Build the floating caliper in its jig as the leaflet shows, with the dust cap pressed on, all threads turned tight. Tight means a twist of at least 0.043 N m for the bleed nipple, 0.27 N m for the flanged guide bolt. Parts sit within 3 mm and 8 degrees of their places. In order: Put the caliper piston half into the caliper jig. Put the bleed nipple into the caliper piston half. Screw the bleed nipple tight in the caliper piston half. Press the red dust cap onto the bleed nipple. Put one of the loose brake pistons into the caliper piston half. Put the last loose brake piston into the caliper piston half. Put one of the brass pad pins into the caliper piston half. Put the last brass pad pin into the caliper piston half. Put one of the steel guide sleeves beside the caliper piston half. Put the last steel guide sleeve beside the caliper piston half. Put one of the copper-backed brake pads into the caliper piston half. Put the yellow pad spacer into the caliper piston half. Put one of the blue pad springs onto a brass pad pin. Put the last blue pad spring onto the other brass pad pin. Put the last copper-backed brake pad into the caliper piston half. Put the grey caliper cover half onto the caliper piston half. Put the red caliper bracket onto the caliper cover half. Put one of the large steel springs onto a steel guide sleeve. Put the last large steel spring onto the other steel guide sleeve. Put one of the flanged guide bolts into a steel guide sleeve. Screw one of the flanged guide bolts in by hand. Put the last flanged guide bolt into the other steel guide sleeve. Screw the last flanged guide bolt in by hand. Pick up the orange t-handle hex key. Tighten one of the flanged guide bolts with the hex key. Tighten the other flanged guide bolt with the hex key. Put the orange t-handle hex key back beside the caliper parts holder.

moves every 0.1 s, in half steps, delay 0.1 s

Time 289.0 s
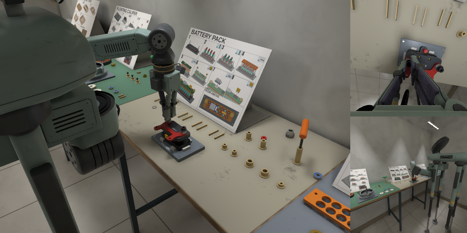C531 R486618450500600500565500424009e397573454

R500500500500620500500e501504502
R500500500500622500500e501494497
R502500499500620500500e501492497
R502500499500620500500e501502502
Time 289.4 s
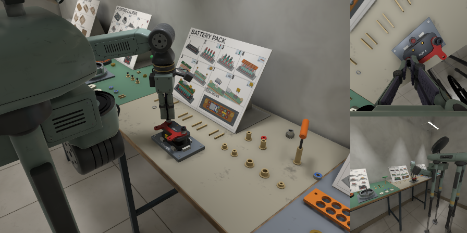C531 R486618450500600500482500402009e397573454

R502500499500622500500e501502502
R500500500500622500500e501502502
R500500500500618500500e501504502
R500500500500620500500e501494497
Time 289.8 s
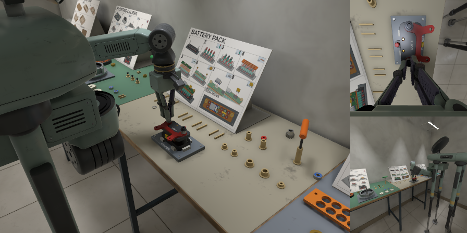C531 R486618450500600500412500452009e398574454

R499500498500620500500e501504502
R499500498500620500500e501504502
R500500500500618500500e499496498
R500500500500620500500e500500500
